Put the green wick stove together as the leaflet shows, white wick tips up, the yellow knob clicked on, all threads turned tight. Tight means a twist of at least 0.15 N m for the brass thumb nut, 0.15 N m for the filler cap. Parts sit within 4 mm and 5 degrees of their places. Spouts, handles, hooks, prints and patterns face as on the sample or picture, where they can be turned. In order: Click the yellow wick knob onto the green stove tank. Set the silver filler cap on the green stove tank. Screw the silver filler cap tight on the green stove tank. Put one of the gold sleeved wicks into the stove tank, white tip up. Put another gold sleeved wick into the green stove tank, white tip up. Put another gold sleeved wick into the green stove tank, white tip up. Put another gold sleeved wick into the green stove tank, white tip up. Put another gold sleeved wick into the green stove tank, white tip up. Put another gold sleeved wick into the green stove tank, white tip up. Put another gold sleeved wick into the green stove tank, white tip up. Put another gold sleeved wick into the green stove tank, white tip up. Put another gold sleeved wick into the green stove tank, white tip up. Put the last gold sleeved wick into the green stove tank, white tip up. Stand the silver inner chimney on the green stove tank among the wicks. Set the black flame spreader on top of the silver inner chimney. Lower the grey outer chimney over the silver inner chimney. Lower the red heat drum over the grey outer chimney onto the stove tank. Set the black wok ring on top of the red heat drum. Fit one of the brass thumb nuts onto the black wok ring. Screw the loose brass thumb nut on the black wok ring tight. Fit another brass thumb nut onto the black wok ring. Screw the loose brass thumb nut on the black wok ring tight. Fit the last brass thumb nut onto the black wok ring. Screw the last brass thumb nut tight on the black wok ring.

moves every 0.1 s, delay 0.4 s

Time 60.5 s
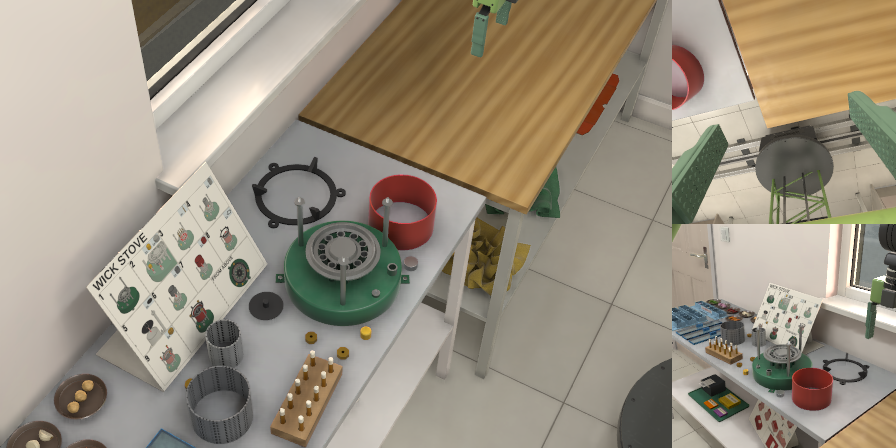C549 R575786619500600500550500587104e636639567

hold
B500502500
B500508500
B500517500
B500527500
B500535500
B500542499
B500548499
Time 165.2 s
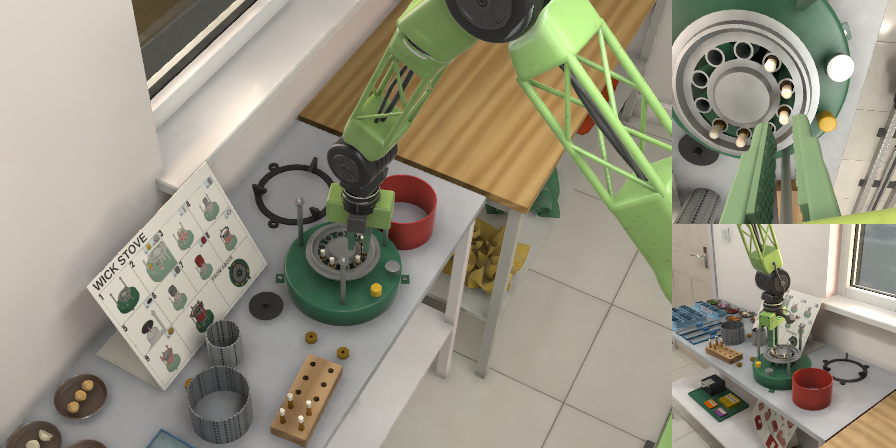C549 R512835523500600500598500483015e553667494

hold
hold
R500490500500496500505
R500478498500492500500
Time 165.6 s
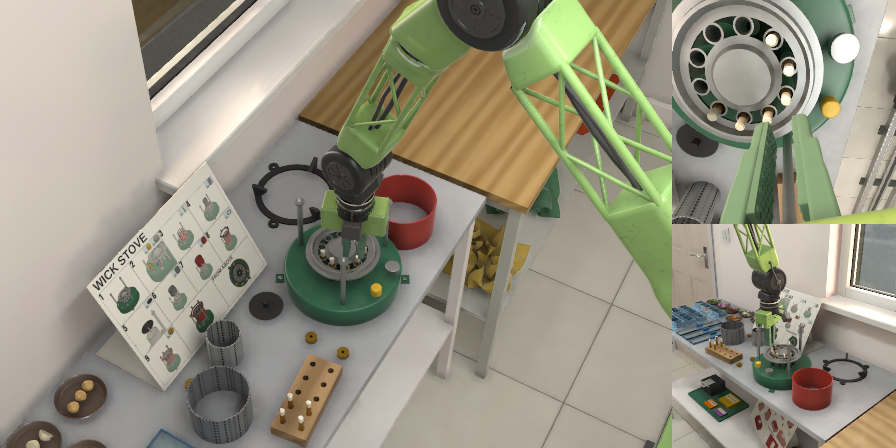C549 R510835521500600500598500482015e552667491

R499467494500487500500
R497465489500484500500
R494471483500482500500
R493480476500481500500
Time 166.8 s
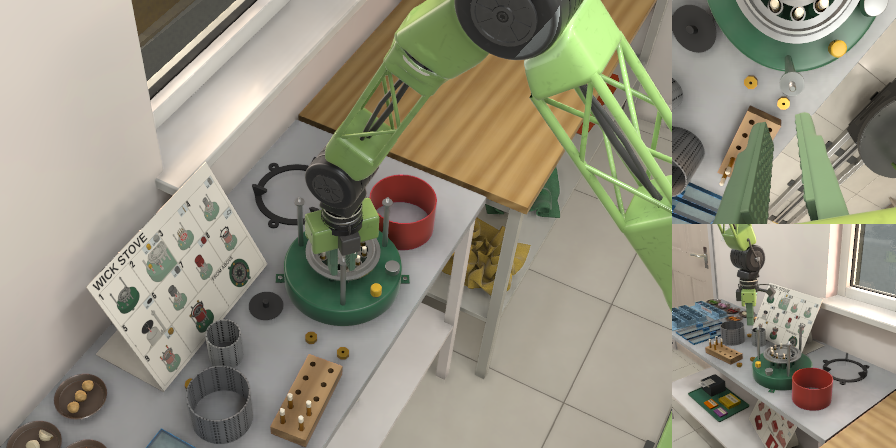C549 R504820498500600501593500537020e554655473

R486523452500482500500
R487526455499481500500
R489529460499481500500
R491533467500482500500
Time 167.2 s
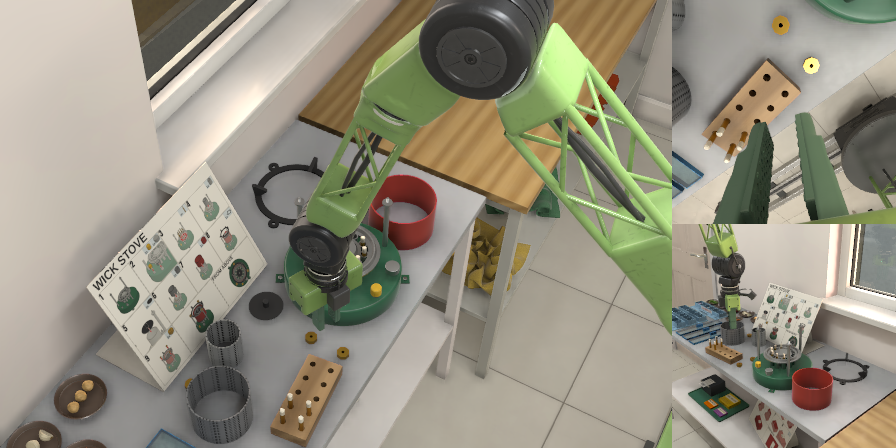C549 R498829477500600500580500561020e543660461

R493529479500486501500
R497522489500491501500
R499512497499496500500
R499504499
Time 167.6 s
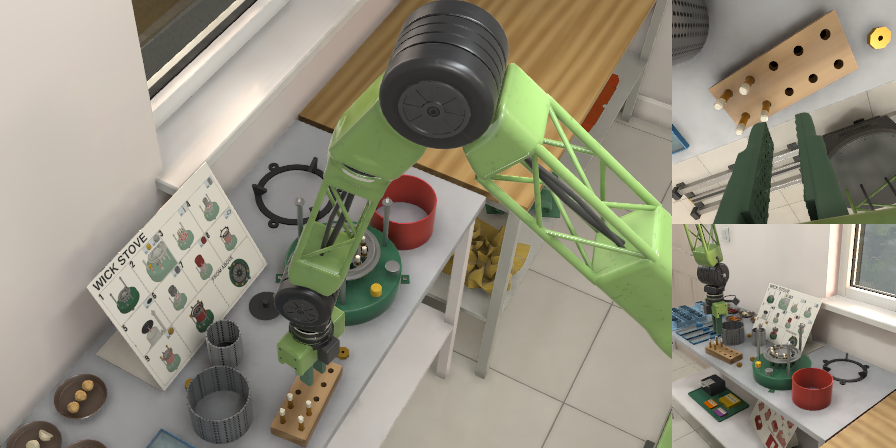C549 R493841459501600500560500580020e532668450

R500500501500500500500
hold
hold
R500504500
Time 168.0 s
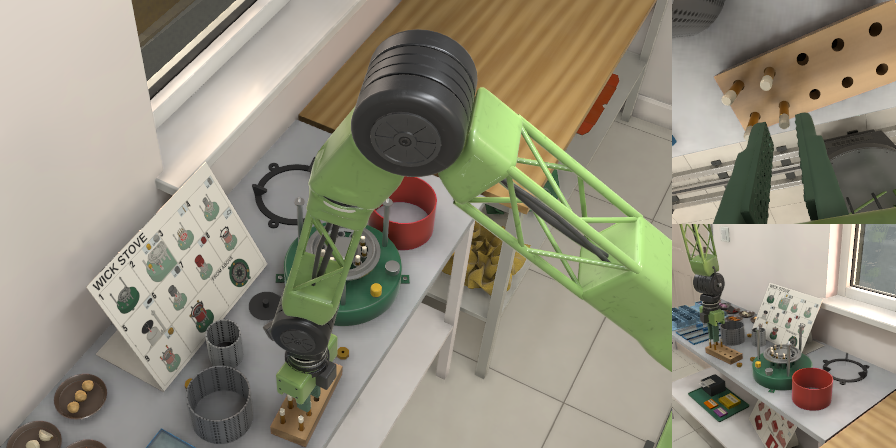C549 R491849454500600500550500587020e524675447

R500508500
R500510500
R500508500
R500505500
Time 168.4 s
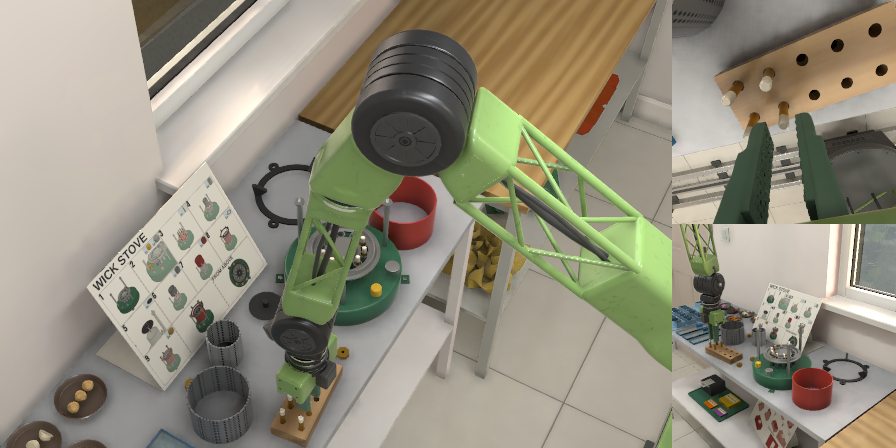C549 R492849454500600500550500587020e524675447

hold
R500500500
R499500500500500500486
hold
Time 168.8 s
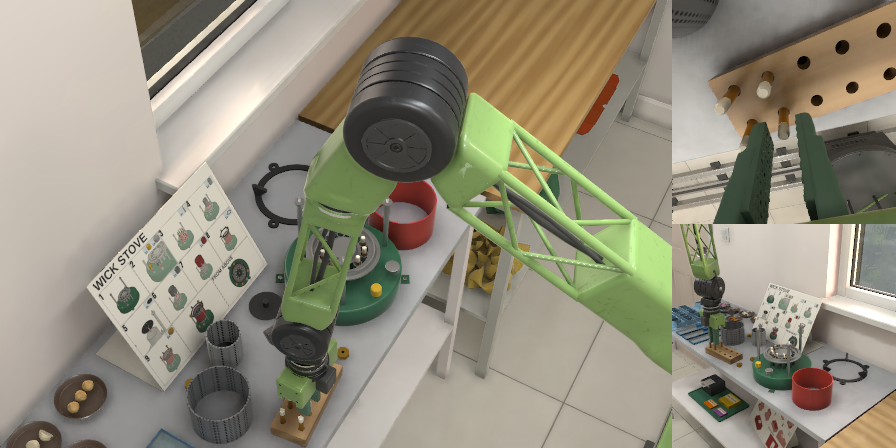C549 R492853454500600500550500587020e522678447

R500500500
hold
hold
hold
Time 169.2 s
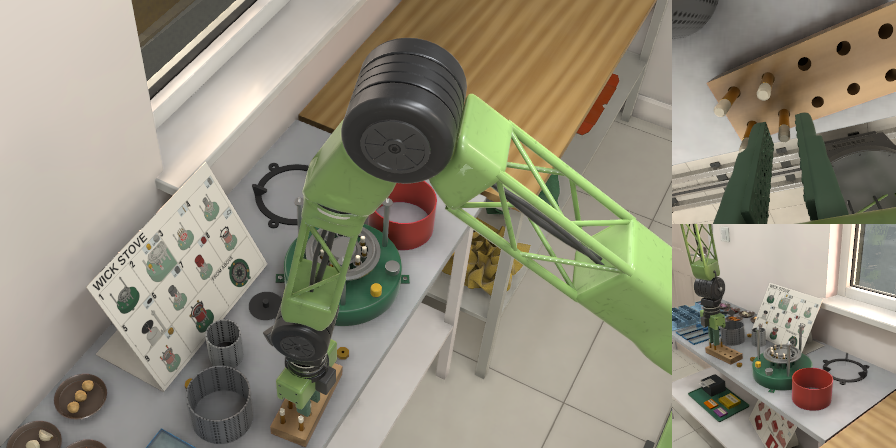C549 R491853454500600500550500587017e521679447

R500501500500500500497
hold
hold
hold
hold
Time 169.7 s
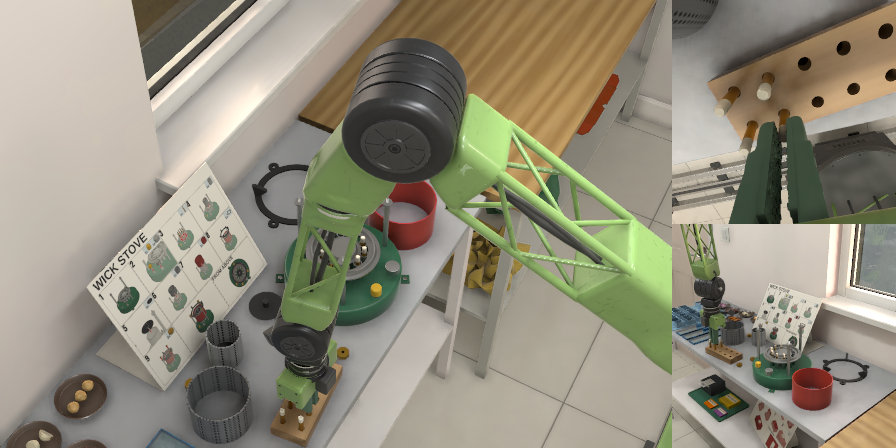C549 R491853454500600500550500587007e521679447

R500491500
R501480500
R503471505
R506470512
R514473526500501500500
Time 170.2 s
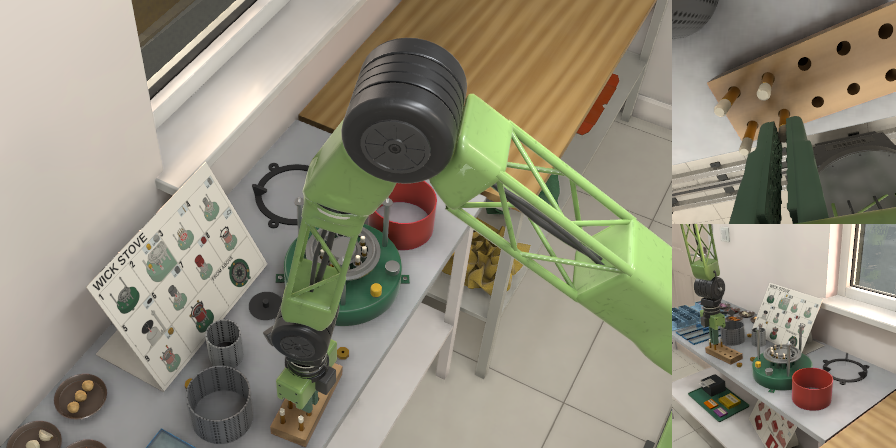C549 R491853454500600500550500587007e521679447

R522478538
R525484545500501500500
R526487546500501500500
R526489547500502500500
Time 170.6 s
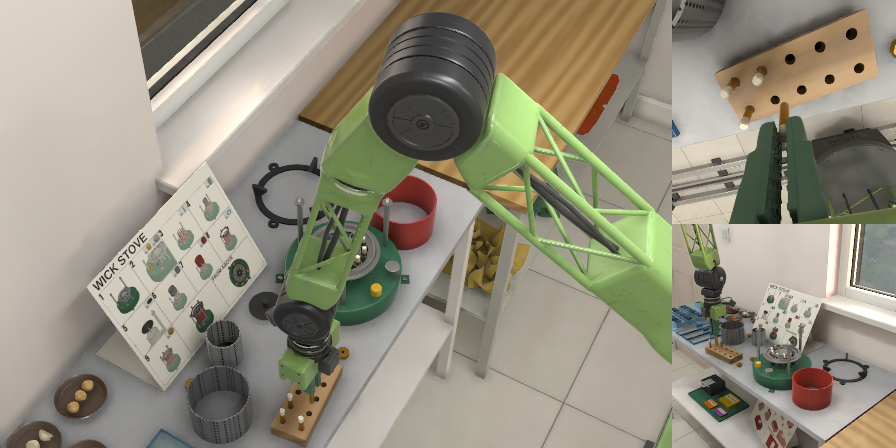C549 R493841458500600500550500586007e529670448

R526489547
R526488547
R525489548500501500500
R521489549
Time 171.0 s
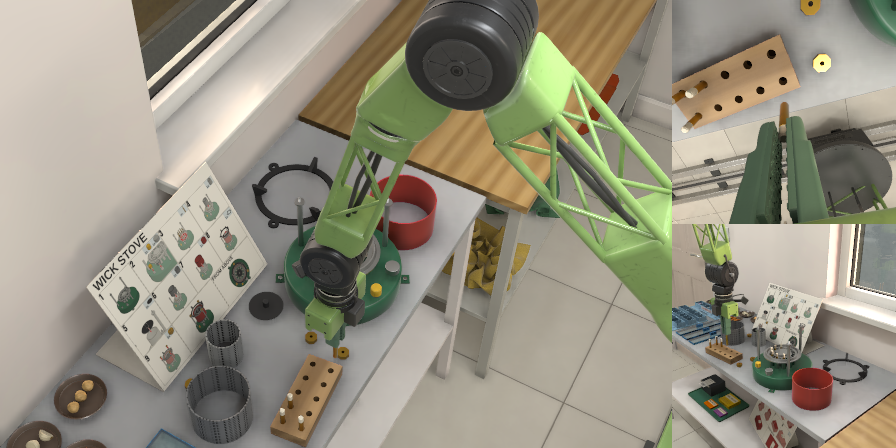C549 R504835477500600500552500586007e540663460

R517489550500502499500
R510488551
R503489553501501500500
R495489553501501500500
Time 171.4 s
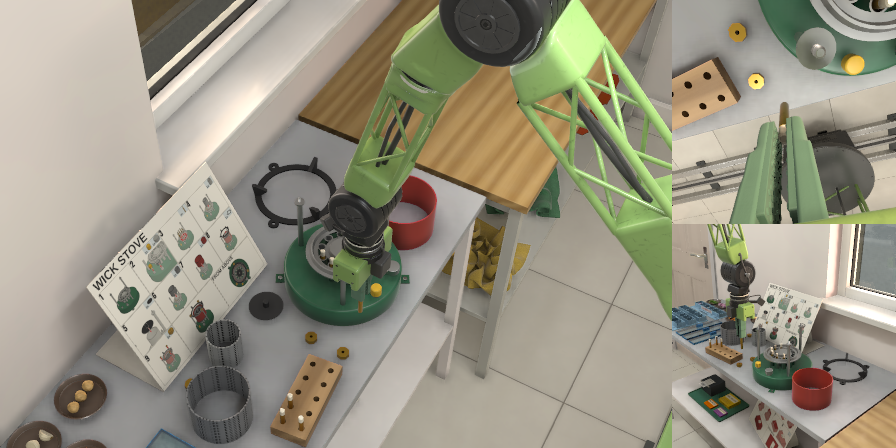C549 R514830497499600499553501585007e550659475

R488493551501502500500
R484502548
R485511542500501500500
R489518528500501500500
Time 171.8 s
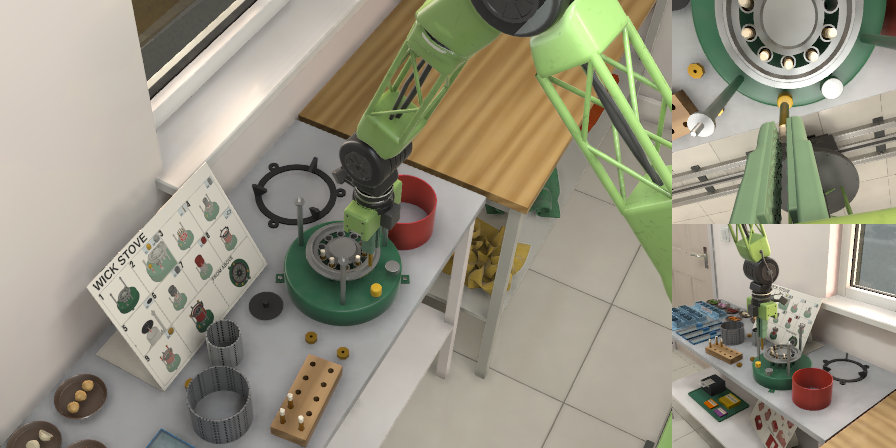C549 R517825519500600500555501584007e559658487

R495519512
R499512503
hold
hold
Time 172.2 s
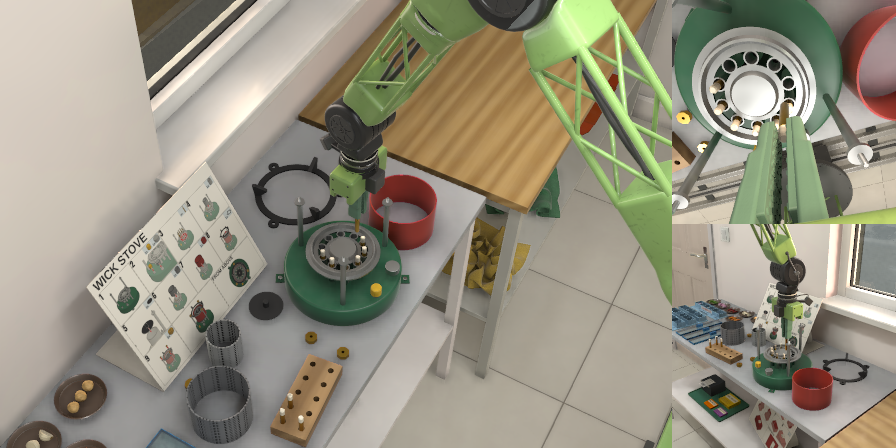C549 R511826539500600499557501582007e559665497

hold
R499504500
R499509499
R499516500500501500500
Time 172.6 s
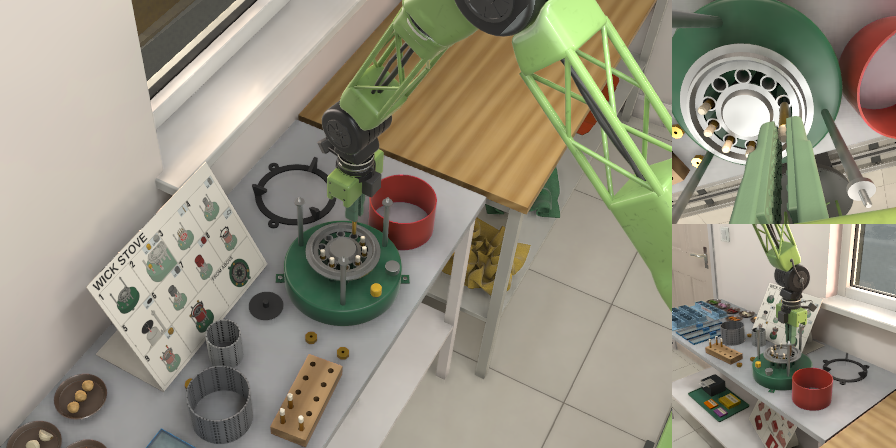C549 R511831540500600500557500582007e557669501

R500521500
R500522500
R500521500
R500515500
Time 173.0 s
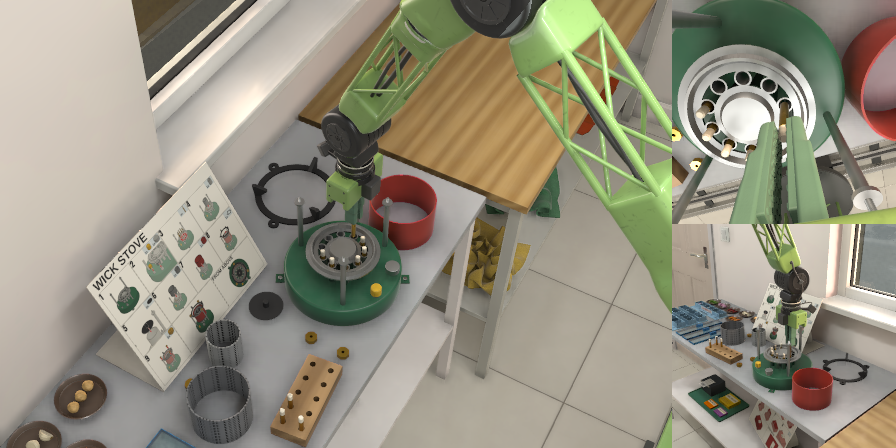C549 R510833540500600500557500582007e556670501

R500511500
R500507500
hold
hold
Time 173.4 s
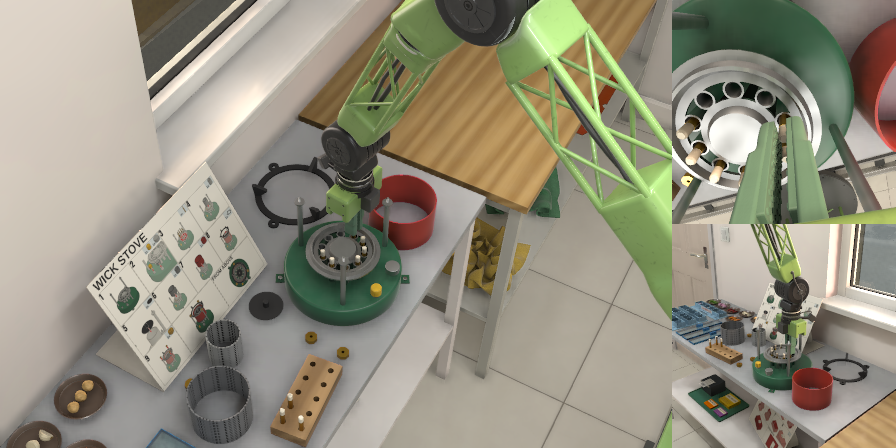C549 R510841540500600500558500582007e552676504

R500502500500500500508
R500501500
R500500499
R500497499
R499490499
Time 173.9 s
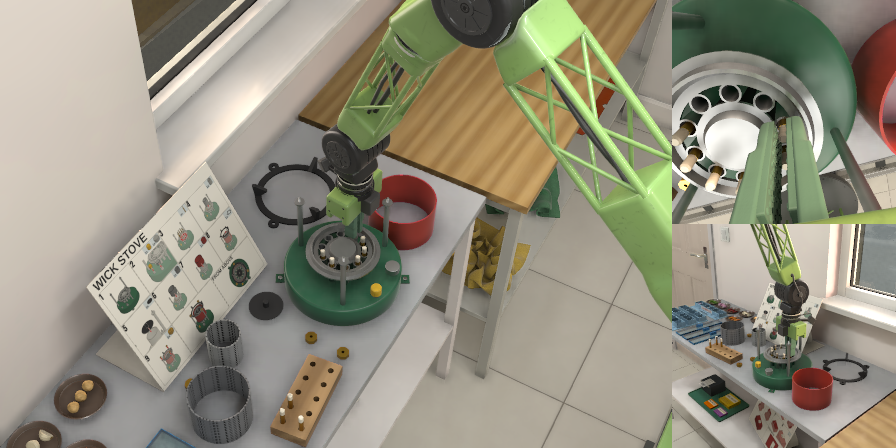C549 R510843540500600500558500582007e552677505

R497482497500499500505
R488480484
R478485470500499500500
R471493460
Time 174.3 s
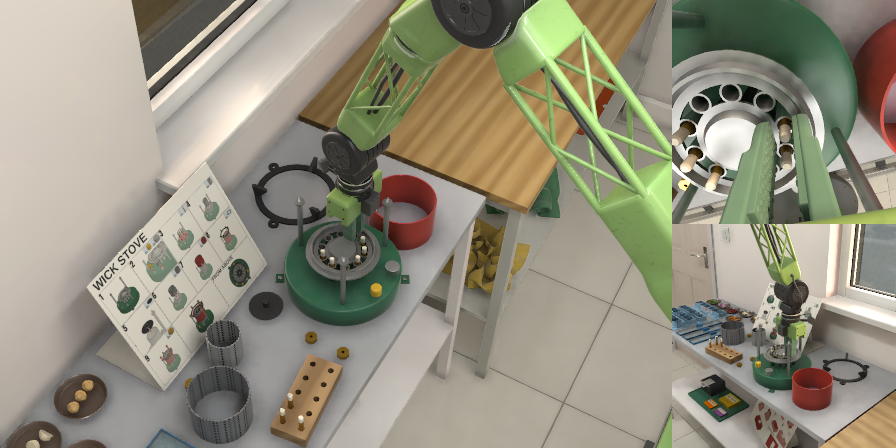C549 R510843540500600500558500582015e552677505

R471500457500499500500
R474503454500498500500
R479503451
R483503450500499500500
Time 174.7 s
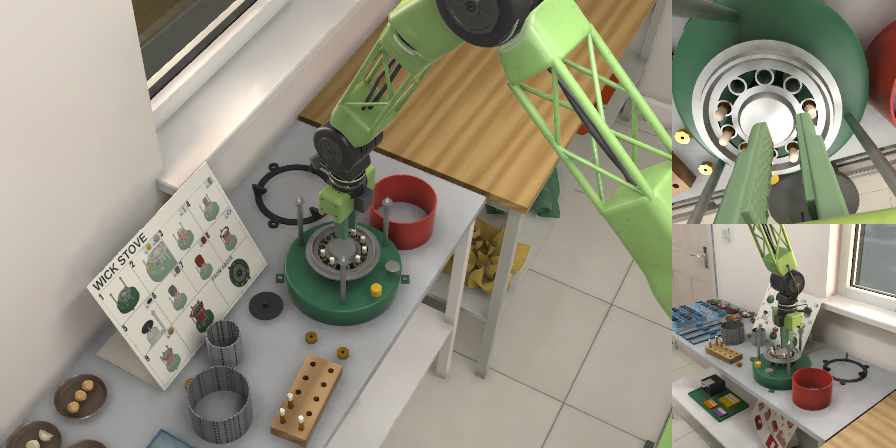C549 R505835533500600500557500582020e551672498

R485503449500499500500
R487503448500498500500
R489503448
R490503448499499500500
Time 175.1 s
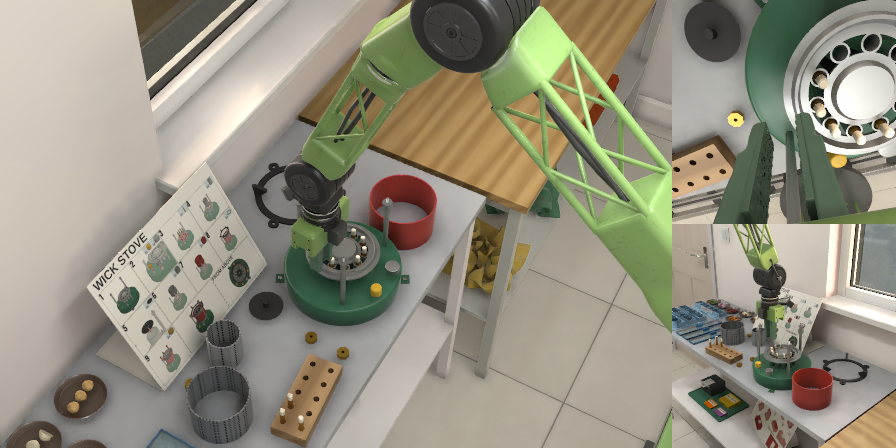C549 R495836514500600500555500584020e543671485

R490503448499499500500
R490505448500498500500
R491508449
R492515453499499500500
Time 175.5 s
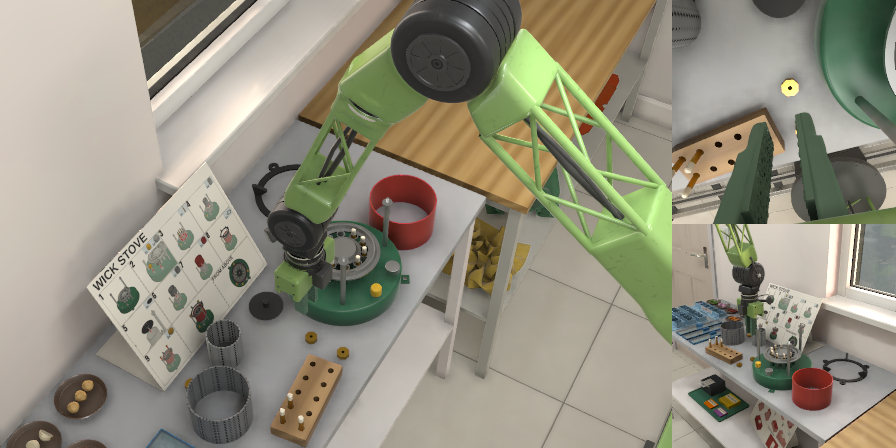C549 R489837492500600501553499585020e536671470

R492521460499499500500
R495523474
R498519488500499501500
R500511497
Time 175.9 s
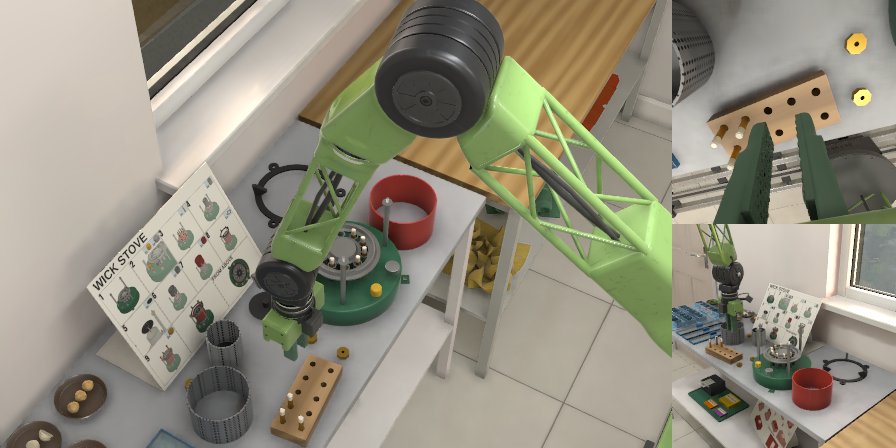C549 R485839470500600501552499586020e530671455

hold
hold
hold
R500505500
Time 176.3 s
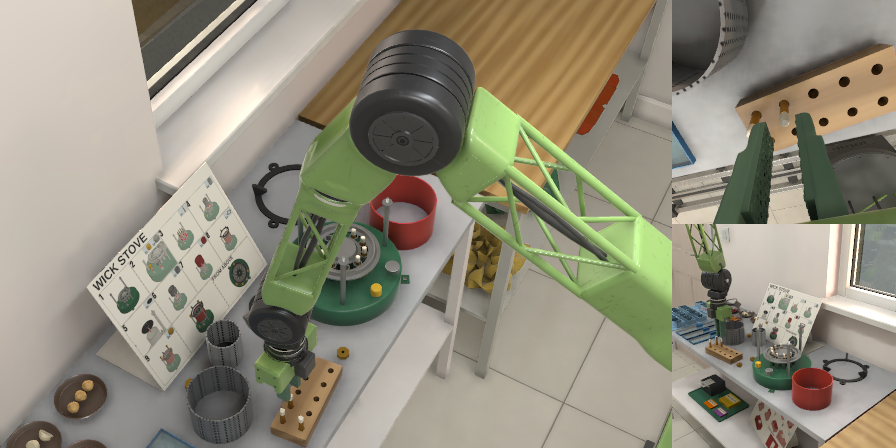C549 R483848458500600500551500586020e523677448

R500509500
R500511501
R500508501
R500505500500499499500
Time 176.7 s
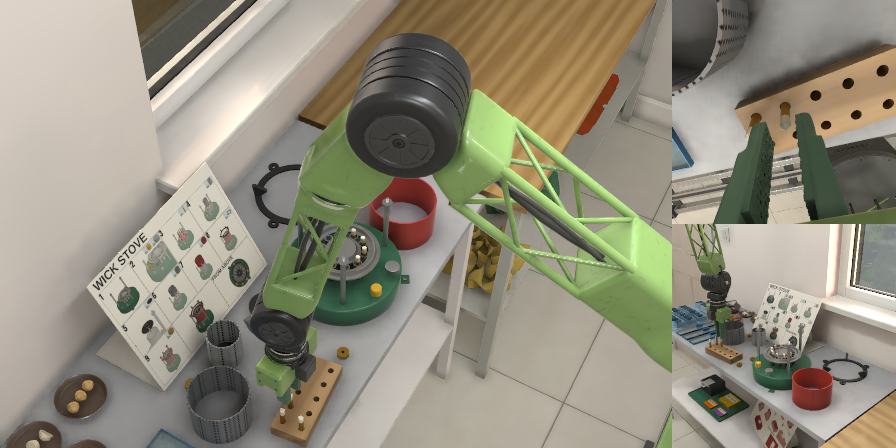C549 R483849457499600500550500586020e523677448

hold
R500500500500500500500
R500500500500500500486
R500501500500500500500
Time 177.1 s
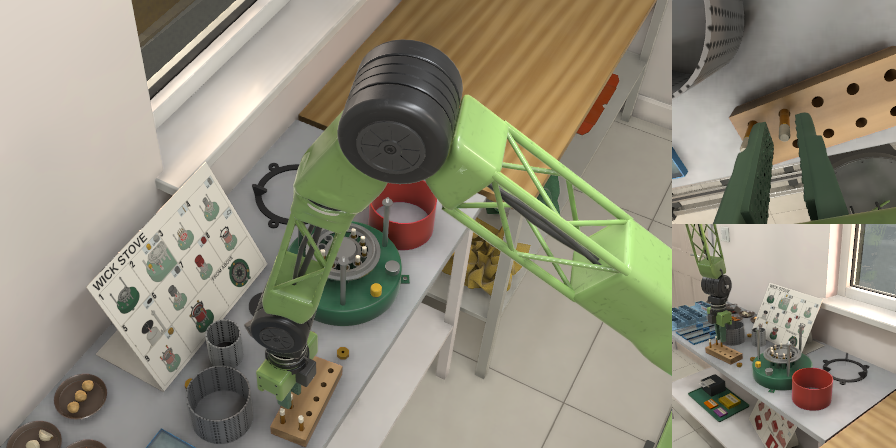C549 R483853458500600500550500586020e520680449

hold
hold
hold
hold
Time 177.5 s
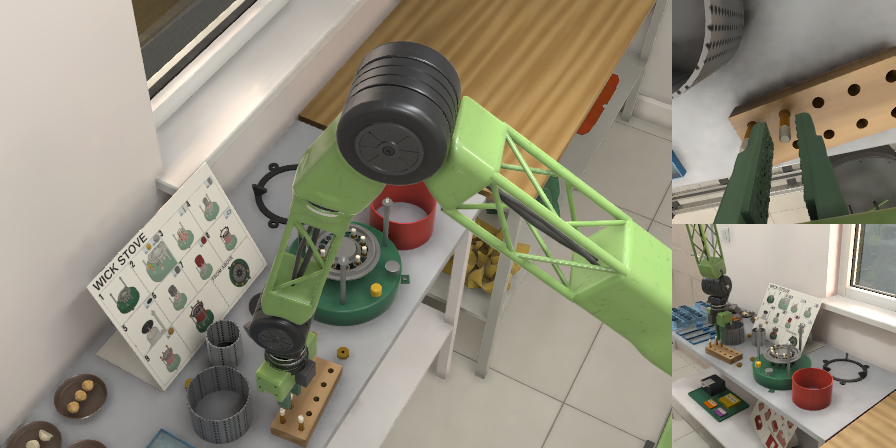C549 R483853458500600500550500587013e520681449

R500500500500500500497
hold
hold
R500490500
R500480501
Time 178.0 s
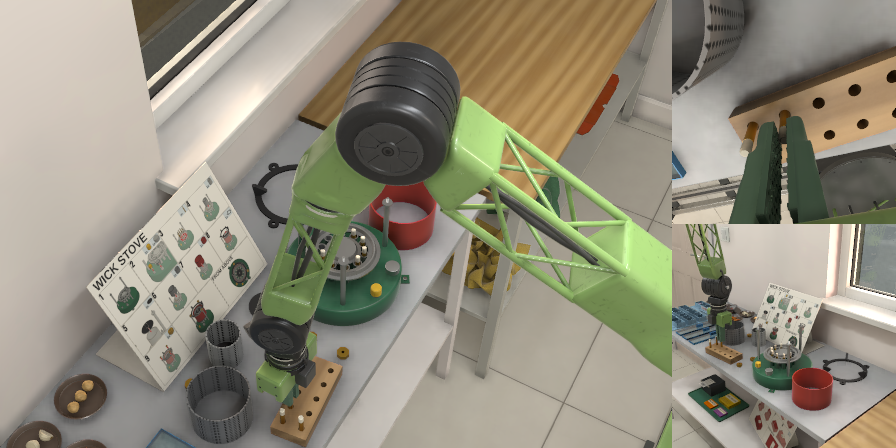C549 R483854458500600500550500587007e520681449

R502471506
R503469514
R506472529500499500500
R508477542500498500500
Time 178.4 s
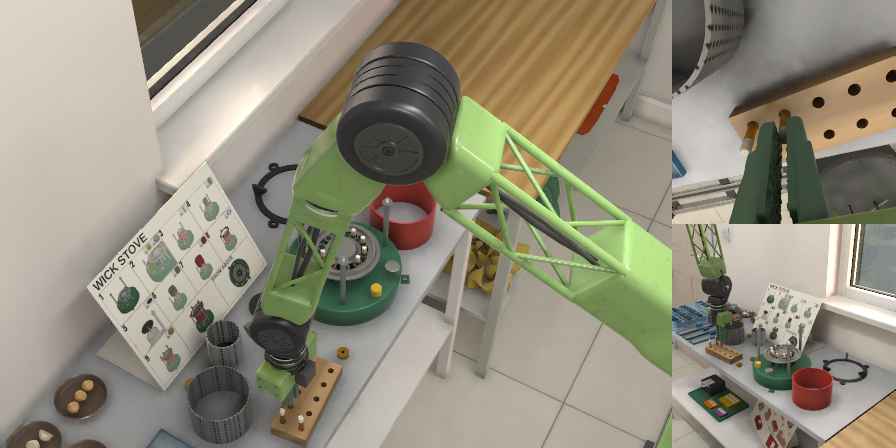C549 R483852458500600500550500587007e521680449

R509484550
R510485552500499500500
R510487552500499500500
R510488552500498500500
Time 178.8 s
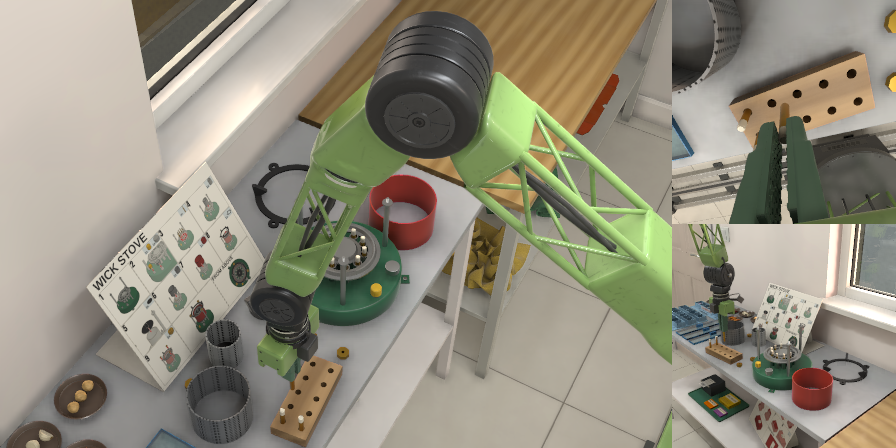C549 R485840464500600500549500587007e529671451

R510488552
R510488553500499500500
R511488552500499500500
R510488553501498500500
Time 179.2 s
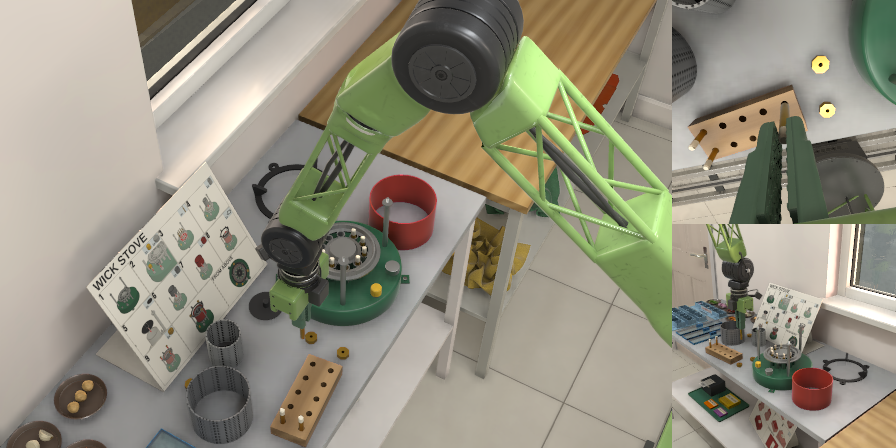C549 R489833486500600500548500588007e537667466

R510489553
R510492552500499500500
R510500550500499500500
R509508546500498500500
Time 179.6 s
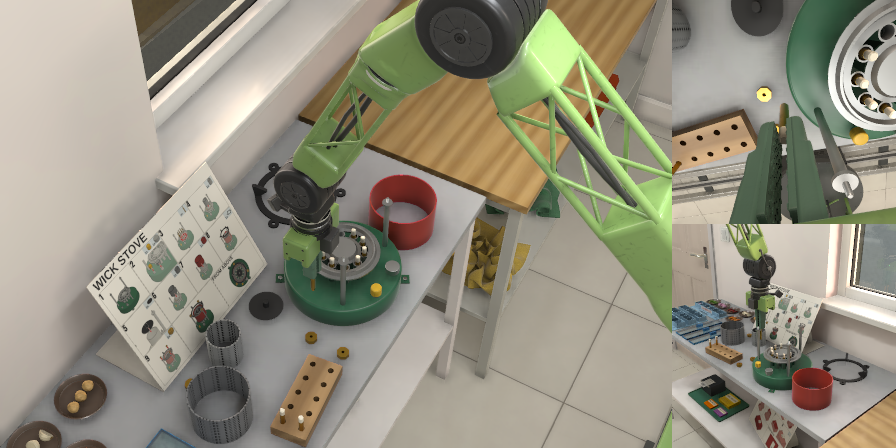C549 R493828508500600499546501589007e545666479

R506515531
R503517515501499500500
R501511503
hold
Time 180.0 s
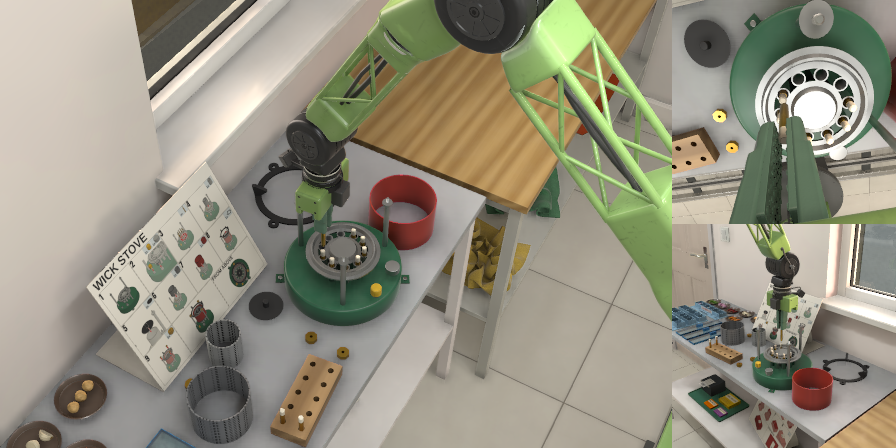C549 R497825530500600499544501590007e551668491

hold
hold
R500504500
R500509500
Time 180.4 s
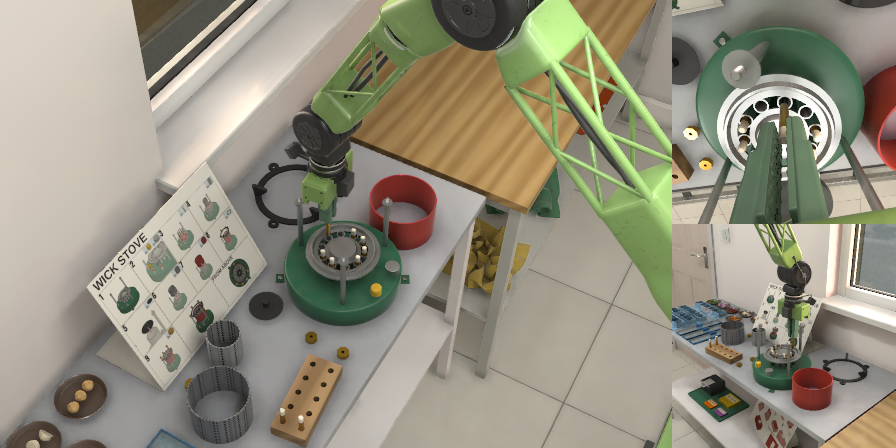C549 R499831539500600500542500591007e551673498

R500516500
R500521500
R500522500
R500521500
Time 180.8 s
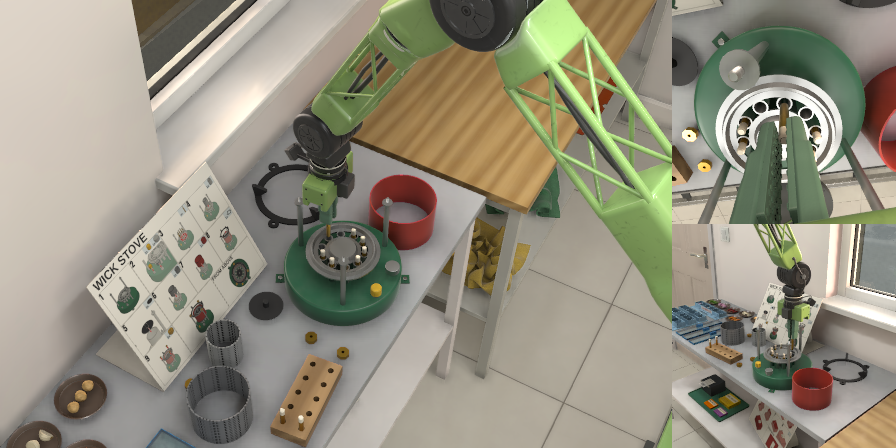C549 R499832539500600500542500591007e550673498

R500516500
R499511500
R500507500
R500504500
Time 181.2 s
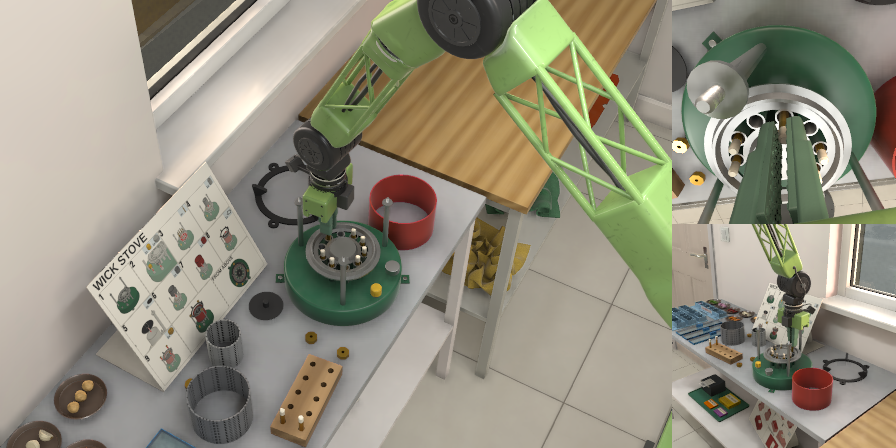C549 R499840539500600500542500591007e547678501

hold
hold
R500502500500500500508
R500501500
hold
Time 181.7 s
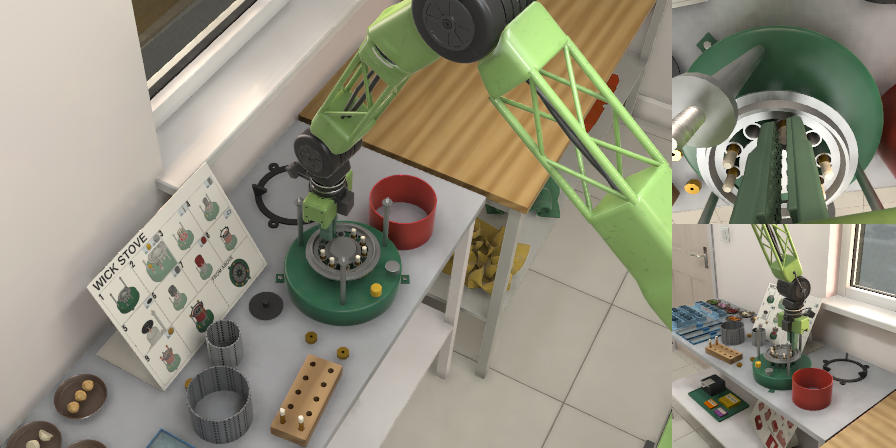C549 R499843539500600500542500591007e546681502

R500498500
R499490499
R498482495500500500505
R491481480500501500500
R483487464
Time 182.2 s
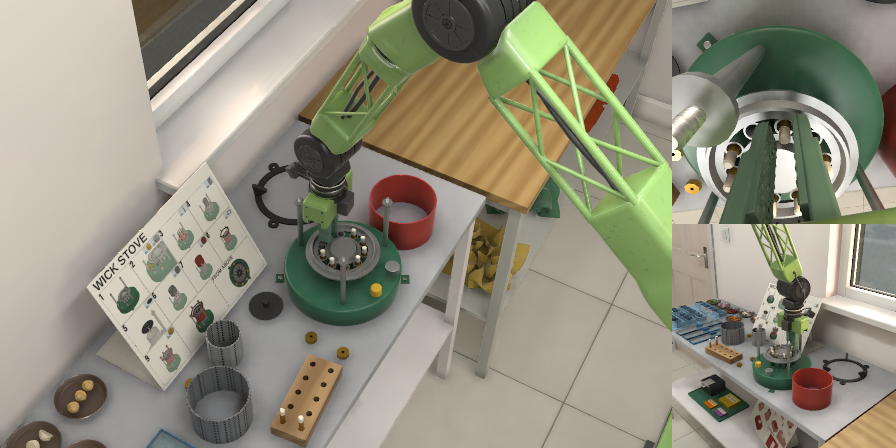C549 R499843539500600500542500591015e546681502

R480496453500501500500
R481502450500502500500
R484505449
R488505448500501500500
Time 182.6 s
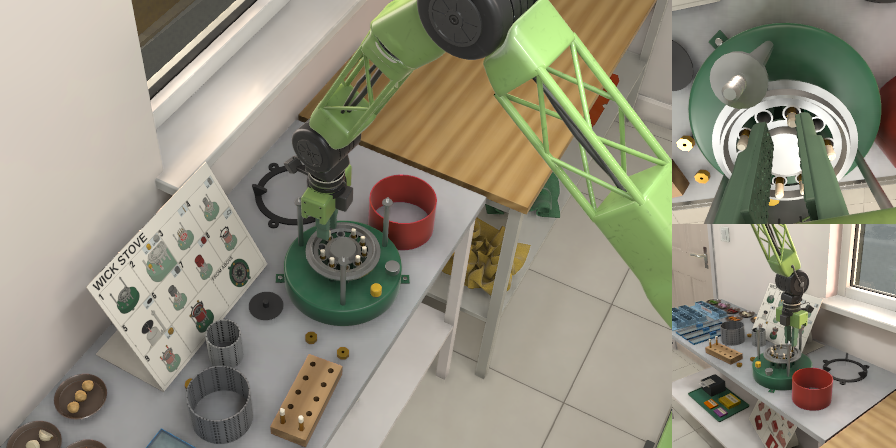C549 R497837536500600500543500590020e547677498

R493506446499501500500
R495506446499502500500
R498506446
R500505446500501500500
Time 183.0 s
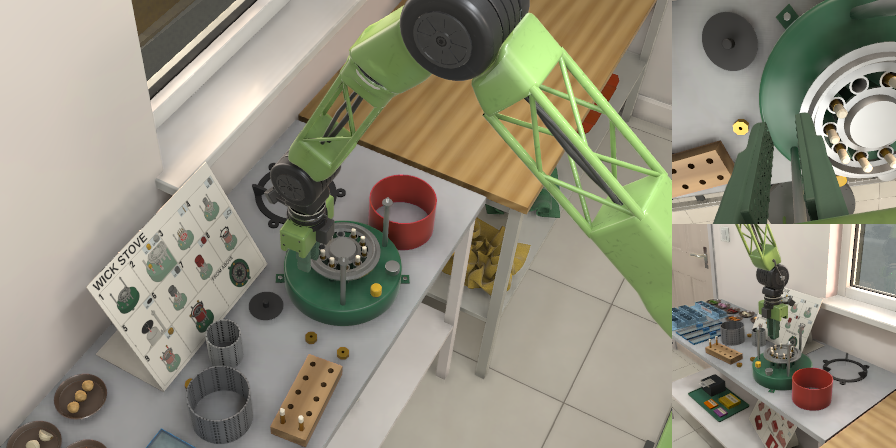C549 R489837515500600501545500590020e540674484

R501505446500501500500
R501506446
R501507446499501500500
R501507446499502500500
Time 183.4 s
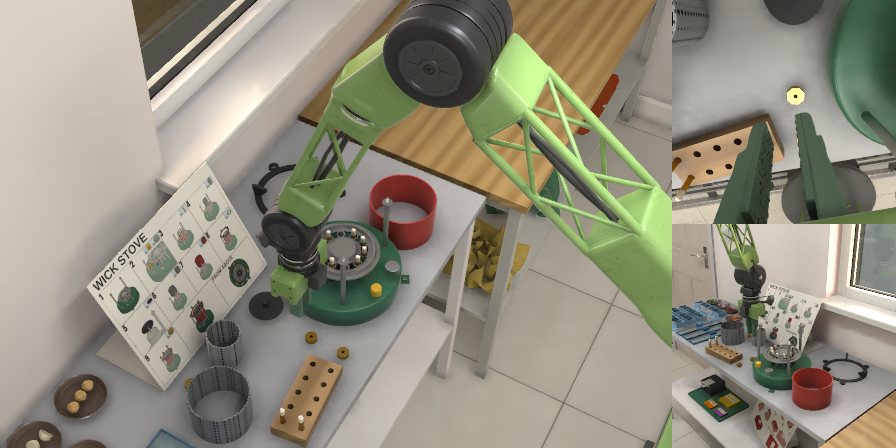C549 R487840492500600500546500589020e534673471

R501509448
R500512452500501500500
R500514466500501500500
R500514480
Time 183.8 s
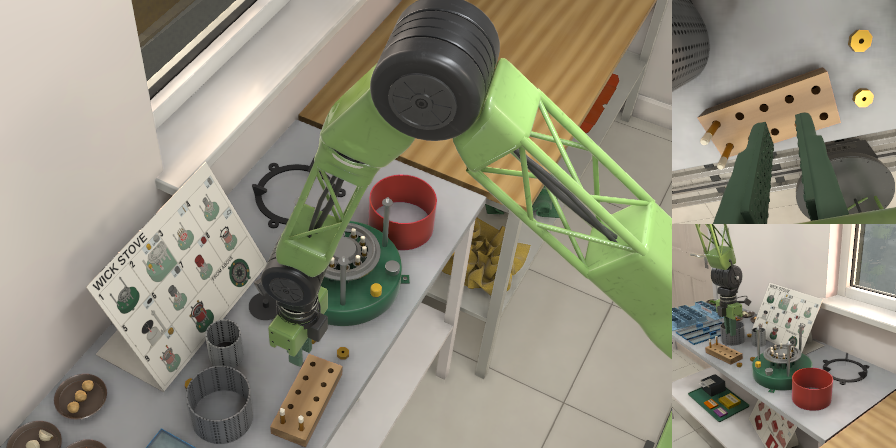C549 R488842468500600500548500588020e529672456

R501509492
hold
hold
hold
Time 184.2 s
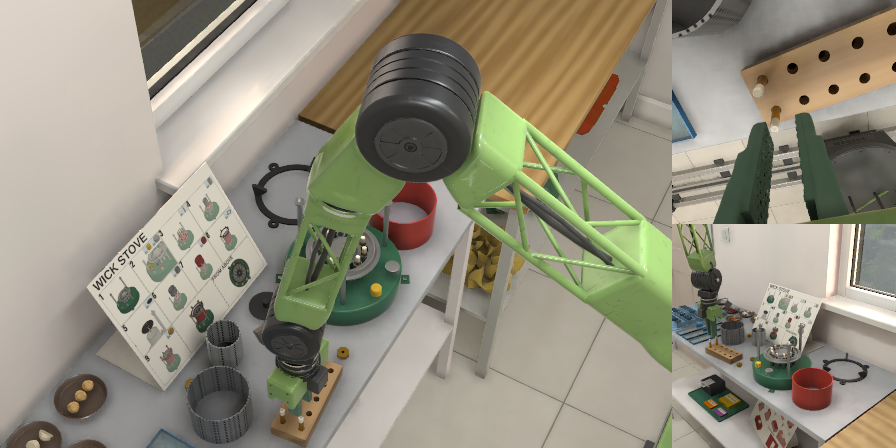C549 R488847449500600500549500587020e524674442

R499505501
R499509501
R500511500
R500508500
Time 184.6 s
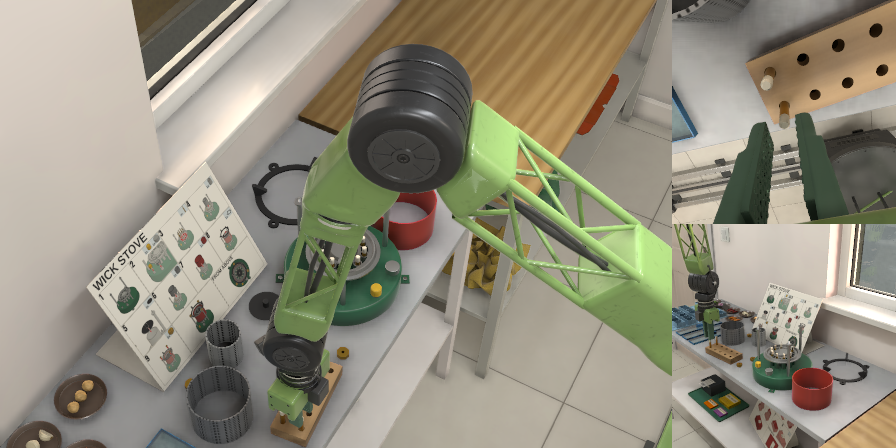C549 R489849447500600500550500587020e523676441

R500504500
hold
R500500500500501500486
hold
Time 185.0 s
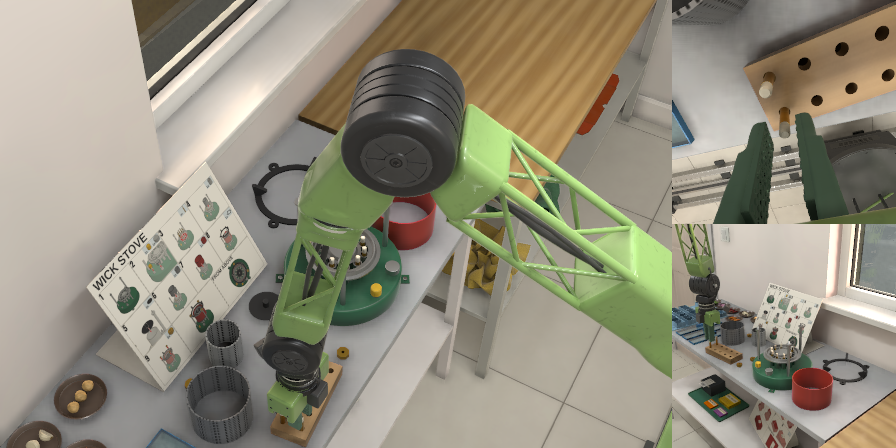C549 R488852447500600500550500587020e521678441

R500501500
hold
hold
hold
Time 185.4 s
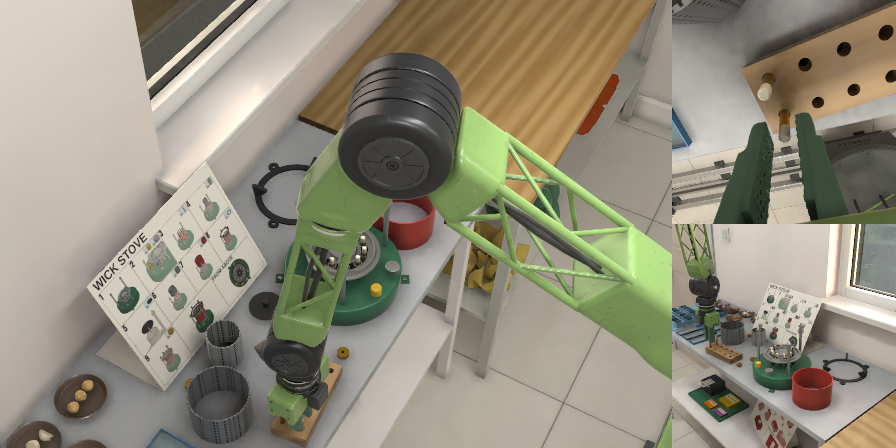C549 R488853447500600500550500586017e520679441

R500500500500500500497
hold
hold
hold
hold
